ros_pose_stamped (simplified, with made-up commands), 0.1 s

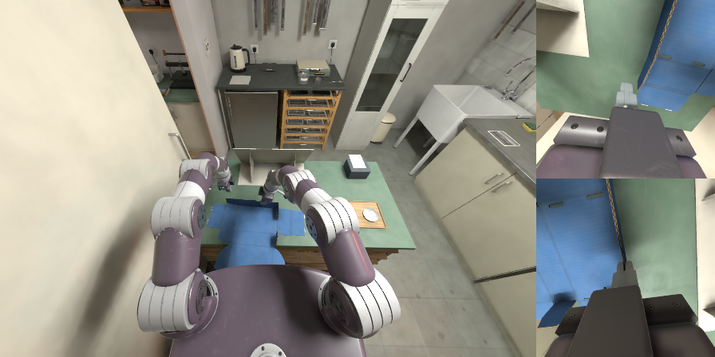R 537 24 931, 3 26 -97, 100 -10 1, 3. L 590 212 969, 9 -1 -100, -99 10 -9, 0. Base. Head 0 52. Camera 19 1 1791, 62 0 -79, 0 -100 0
right_pose: {position: {x: 0.5367, y: 0.0242, z: 0.9309}, orientation: {x: -0.734, y: -0.667, z: -0.098, w: 0.085}}
right_gripper: {position: 0.0026}
left_pose: {position: {x: 0.5898, y: 0.2117, z: 0.9692}, orientation: {x: -0.671, y: 0.740, z: -0.035, w: 0.031}}
left_gripper: {position: 0.0000}
base: {forward: 0.0000, left: 0.0000, turn_left: 0.000}
head: {pan: -0.001, tilt: 0.902}

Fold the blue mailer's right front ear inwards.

right_pose: {position: {x: 0.5369, y: 0.0239, z: 0.9269}, orientation: {x: -0.734, y: -0.666, z: -0.098, w: 0.086}}
right_gripper: {position: 0.0002}
left_pose: {position: {x: 0.5825, y: 0.2037, z: 0.9223}, orientation: {x: -0.660, y: 0.750, z: -0.033, w: 0.028}}
